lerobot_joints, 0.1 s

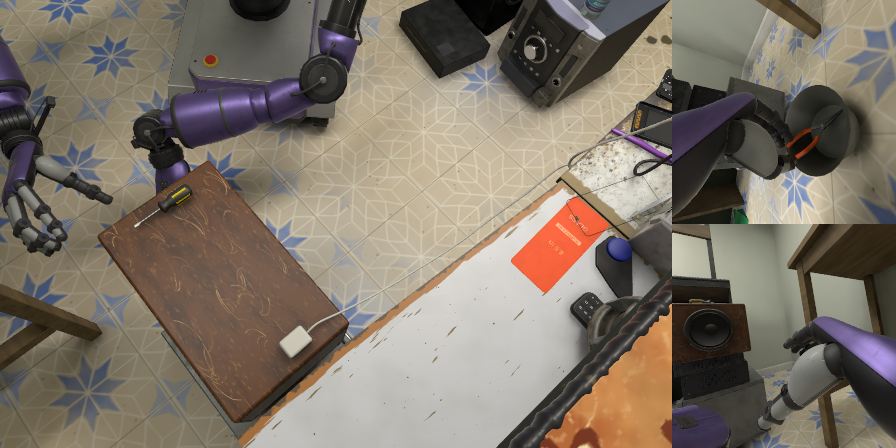R joints 41 54 -43 95 38 21 56, 868 -322 378, 44 80 -40, 79 -13 60, 168, tips 26 -19 216, 37 179 219, 6 183 219, -22 184 213, -49 181 180. L joints 75 -8 -90 67 6 -94 66, 778 -76 138, 3 48 -87, -100 10 2, 30, tips 27 -54 217, 42 -110 219, 12 -110 219, -18 -73 112, -38 -69 103. Torso joints 27. Camera 1284 297 1509, -37 1 -93, -7 100 4
{"right_j1.pos": 40.7, "right_j2.pos": 54.4, "right_j3.pos": -43.2, "right_j4.pos": 95.0, "right_j5.pos": 37.6, "right_j6.pos": 21.4, "right_j7.pos": 56.3, "right_grip.pos": 100, "right_thumb_x.pos": 26.4, "right_thumb_y.pos": -18.7, "right_thumb_z.pos": 216.1, "right_index_x.pos": 36.7, "right_index_y.pos": 178.9, "right_index_z.pos": 219.4, "right_middle_x.pos": 6.5, "right_middle_y.pos": 183.1, "right_middle_z.pos": 219.2, "right_ring_x.pos": -21.9, "right_ring_y.pos": 183.9, "right_ring_z.pos": 212.8, "right_little_x.pos": -49.0, "right_little_y.pos": 180.8, "right_little_z.pos": 180.0, "left_j1.pos": 74.6, "left_j2.pos": -7.6, "left_j3.pos": -90.2, "left_j4.pos": 66.9, "left_j5.pos": 5.7, "left_j6.pos": -93.6, "left_j7.pos": 65.5, "left_grip.pos": 18, "left_thumb_x.pos": 26.5, "left_thumb_y.pos": -53.8, "left_thumb_z.pos": 217.3, "left_index_x.pos": 41.5, "left_index_y.pos": -109.9, "left_index_z.pos": 219.2, "left_middle_x.pos": 11.5, "left_middle_y.pos": -110.4, "left_middle_z.pos": 219.2, "left_ring_x.pos": -17.7, "left_ring_y.pos": -72.9, "left_ring_z.pos": 112.4, "left_little_x.pos": -37.7, "left_little_y.pos": -69.1, "left_little_z.pos": 102.6, "t1.pos": 27.4}

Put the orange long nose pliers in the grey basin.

{"right_j1.pos": 40.7, "right_j2.pos": 54.4, "right_j3.pos": -43.2, "right_j4.pos": 95.0, "right_j5.pos": 37.6, "right_j6.pos": 21.3, "right_j7.pos": 56.2, "right_grip.pos": 100, "right_thumb_x.pos": 26.1, "right_thumb_y.pos": -18.5, "right_thumb_z.pos": 216.2, "right_index_x.pos": 37.2, "right_index_y.pos": 182.5, "right_index_z.pos": 217.9, "right_middle_x.pos": 6.5, "right_middle_y.pos": 183.0, "right_middle_z.pos": 219.2, "right_ring_x.pos": -22.0, "right_ring_y.pos": 183.8, "right_ring_z.pos": 212.8, "right_little_x.pos": -49.1, "right_little_y.pos": 180.7, "right_little_z.pos": 180.0, "left_j1.pos": 75.4, "left_j2.pos": -8.3, "left_j3.pos": -89.2, "left_j4.pos": 68.2, "left_j5.pos": 6.1, "left_j6.pos": -95.9, "left_j7.pos": 64.5, "left_grip.pos": 18, "left_thumb_x.pos": 26.5, "left_thumb_y.pos": -52.7, "left_thumb_z.pos": 217.8, "left_index_x.pos": 41.5, "left_index_y.pos": -110.0, "left_index_z.pos": 219.2, "left_middle_x.pos": 11.5, "left_middle_y.pos": -110.5, "left_middle_z.pos": 219.2, "left_ring_x.pos": -17.7, "left_ring_y.pos": -71.9, "left_ring_z.pos": 114.4, "left_little_x.pos": -36.7, "left_little_y.pos": -68.1, "left_little_z.pos": 104.5, "t1.pos": 27.5}
